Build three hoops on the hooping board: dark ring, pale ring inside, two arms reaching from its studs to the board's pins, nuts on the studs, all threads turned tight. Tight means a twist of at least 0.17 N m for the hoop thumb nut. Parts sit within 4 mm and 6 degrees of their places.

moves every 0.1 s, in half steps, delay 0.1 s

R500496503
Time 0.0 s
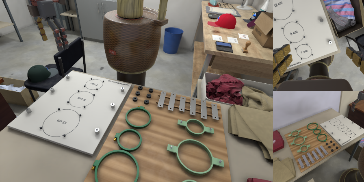C540 R412576419500600500422500562132e457428473

B502505500
B506517500
B510531500
B512537500
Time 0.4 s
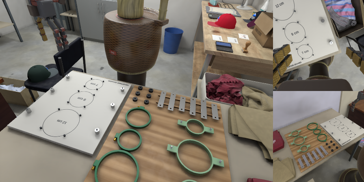C540 R414575415501600500422501562132e460428467

B511531500
B506516500
hold
hold
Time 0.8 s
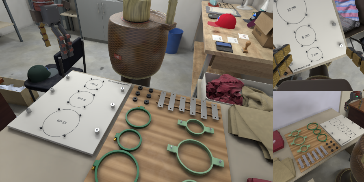C540 R420576406500600501422500562132e465427460

R495496514
hold
hold
hold
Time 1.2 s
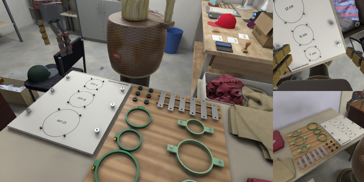C540 R420576407501600500422500562132e465428460

hold
hold
hold
hold
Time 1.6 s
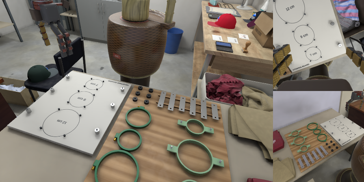C540 R420576407500600500422500562132e465428460

R501500502
R501510502e495518494
R501524502e495532494
R500540503e495546494
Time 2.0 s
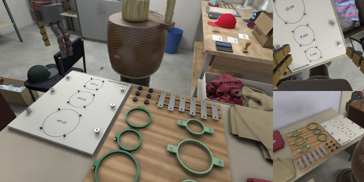C540 R420578407501600500422500562132e465430460

R500548503e493552490
R500550503e493554490
R500546503e494552492
R500542503e496550495
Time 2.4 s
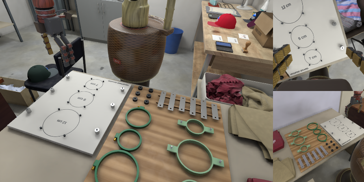C540 R420589407501600500422500562132e464440459

R500544503e495550494
R500540503e496548495
R500540503e495548494
R500538503e496546495
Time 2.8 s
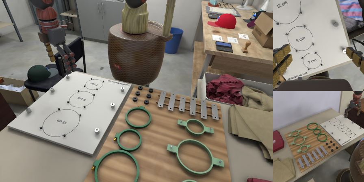C540 R420599407501600500422500562132e464449459

R501540502e495546494
R501536502e496546495
R501538502e496546495
R500532503e499544498
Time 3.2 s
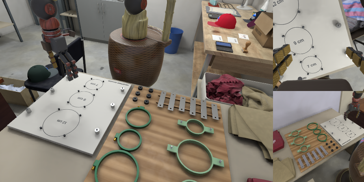C540 R420607407500600500422500562132e464457459

R500522503e500538500
R500508503
hold
hold
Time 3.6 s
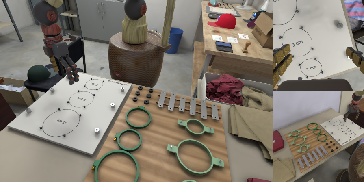C540 R420609407500600500422500562132e465461460

hold
hold
R501496502500500500460
R510482497500500500460
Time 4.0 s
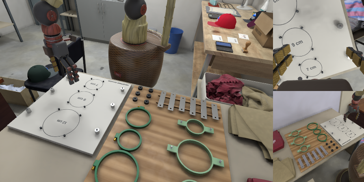C540 R420609407500600500422500562132e465461460

R526470491498498501460
R556464478498496501500
R587470466500494500460
R608480455500492500460
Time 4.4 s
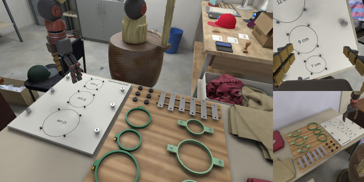C540 R433603401499600500420500560109e472458462

R615488450500492500460
R619496452499492498460
R618500450499492498460
R617506453500490497460
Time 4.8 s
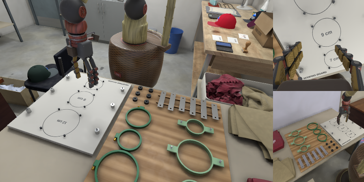C540 R456603391498600500417499555072e482457459

R616510452500490497460
R618518450498492497460
R616524452498492497466
R613536454498492497500
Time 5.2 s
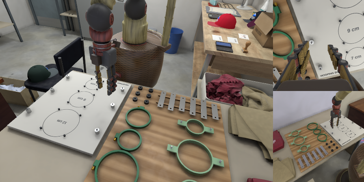C540 R477606383499600500414499551040e491459452

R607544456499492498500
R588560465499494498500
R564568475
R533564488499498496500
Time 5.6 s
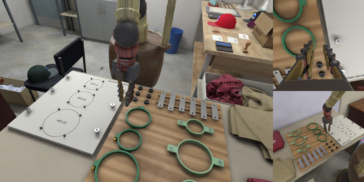C540 R496619375499600501412499547024e499466441

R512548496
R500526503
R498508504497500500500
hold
